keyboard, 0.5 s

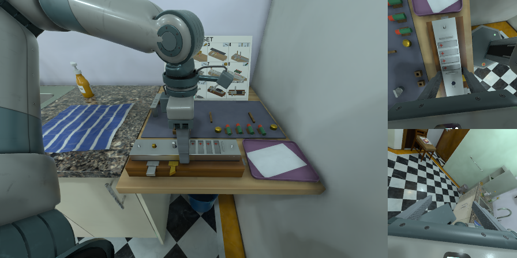R -73 -94 -270, -86 51 -4, -34 -52 78, 128. L -24 292 280, 0 100 0, 0 0 -100, 67. Base. Head 22 39. Camera 349, 0 63 78, 100 0 0

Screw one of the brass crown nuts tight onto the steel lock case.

L> d1 r21 w1
